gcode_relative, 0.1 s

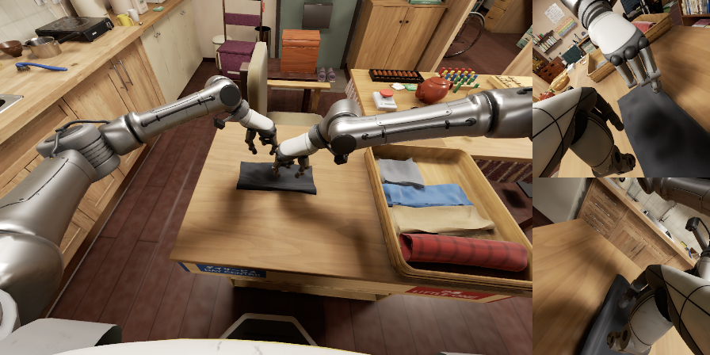R 562 -33 70, 5 3 -100, 0 100 3, 25, tips 14 22 134, 17 80 135, 7 47 80, -11 44 71. L 657 51 70, 0 -3 -100, -1 100 -3, 25, tips 14 -22 134, 16 -79 136, 7 -47 80, -11 -43 71. Base. Camera 133 5 578, 63 4 -78, 7 -100 0

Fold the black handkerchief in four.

T1 G91 G1 X-0.6 Y0.5 Z0.3
T2 G91 G1 X0.0 Y-0.4 Z0.0 A0.0 B0.0 C0.0 S25.0
